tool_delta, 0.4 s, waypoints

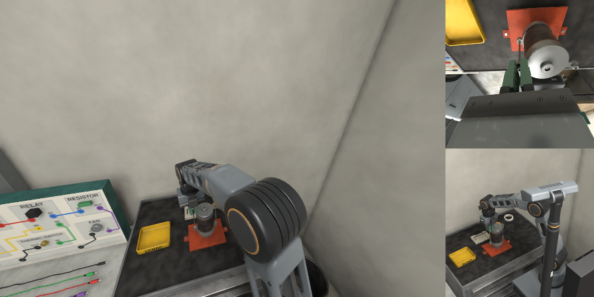R -121 492 424, 0 100 -1, 92 0 38, 7. Base. Camera 673, 0 46 89, 100 0 0

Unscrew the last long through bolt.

R500501498500500500493 B500500500
